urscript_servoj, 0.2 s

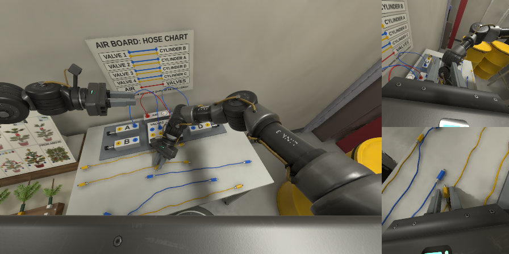R joints 76 -11 -115 65 -42 36 33, 370 162 22, -56 43 -70, 61 80 0, 21. L joints 80 74 -83 126 -18 17 82, 480 205 342, 32 -90 -28, -94 -34 1, 28. Torso joints 781. Base. Head 0 53. Camera 125 1 649, 61 0 -80, 0 -100 0
servoj([1.3214, -0.1967, -2.0061, 1.1364, -0.7254, 0.6320, 0.5693]) # right
rq_move(207) # right
servoj([1.3996, 1.2951, -1.4438, 2.2068, -0.3116, 0.2883, 1.4284]) # left
rq_move(191) # left
set_torso([0.781])
set_base([0.000, 0.000, 0.0000])
set_head([0.0017, 0.9192])

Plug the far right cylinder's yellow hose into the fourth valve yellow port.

servoj([1.3138, -0.1993, -2.0118, 1.1272, -0.7227, 0.6310, 0.5625]) # right
set_base([0.000, 0.000, 0.0003])
